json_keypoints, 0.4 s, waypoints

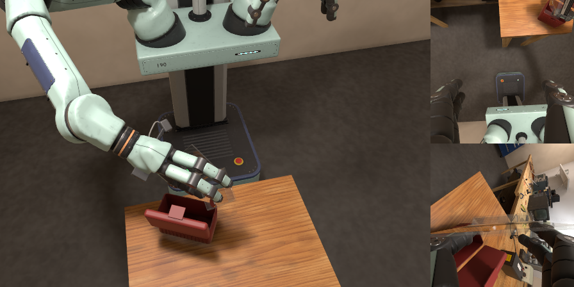R 796 -140 1063, 42 75 -51, 50 28 82, 93, tips 0 -62 177, 15 62 178, -15 45 178. L 520 113 1272, 0 0 -100, 0 -100 0, 152, tips 0 92 177, 15 -91 178, -15 -91 178. Camera 1173 -204 1673, -62 13 -77, 22 98 -1
{"right": {"points": [746.0, -229.8, 1123.8, 768.2, -155.4, 1016.4, 824.3, -123.9, 1108.8], "thumb": [0.0, -61.6, 176.6], "index": [15.2, 62.4, 177.9], "middle": [-15.2, 44.6, 178.1]}, "left": {"points": [520.0, 112.6, 1391.7, 520.0, 26.4, 1271.7, 520.0, 198.7, 1271.6], "thumb": [0.0, 92.1, 176.5], "index": [15.2, -90.6, 178.0], "middle": [-15.2, -90.6, 178.0]}}

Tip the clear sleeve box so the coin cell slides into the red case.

{"right": {"points": [739.1, -251.3, 1108.1, 764.5, -160.5, 1019.2, 818.9, -149.5, 1100.1], "thumb": [0.0, -49.3, 176.7], "index": [15.2, 45.2, 177.9], "middle": [-15.2, 44.6, 178.2]}, "left": {"points": [520.0, 112.3, 1391.8, 519.9, 26.1, 1271.9, 520.0, 198.4, 1271.8]}}
